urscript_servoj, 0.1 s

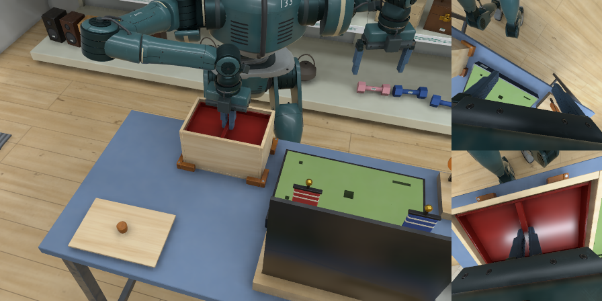R joints 106 38 -104 128 -82 80 -72, 328 -109 891, 0 0 -100, 34 94 0, 9. L joints -4 113 29 133 -57 91 -130, 280 291 1022, 0 0 -100, 0 100 0, 110. Torso joints 310. Base. Camera 1142 -146 1666, -68 2 -74, 5 100 -2
servoj([1.8504, 0.6571, -1.8088, 2.2358, -1.4358, 1.3878, -1.2567]) # right
rq_move(234) # right
servoj([-0.0624, 1.9743, 0.5044, 2.3259, -0.9863, 1.5855, -2.2650]) # left
rq_move(0) # left
set_torso([0.310])
set_base([0.000, 0.000, 0.0000])

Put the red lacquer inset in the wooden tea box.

servoj([1.8486, 0.6573, -1.8102, 2.2360, -1.4384, 1.3866, -1.2564]) # right
rq_move(181) # right
servoj([-0.0631, 1.9753, 0.5050, 2.3254, -0.9855, 1.5850, -2.2650]) # left
set_base([0.000, 0.000, -0.0004])
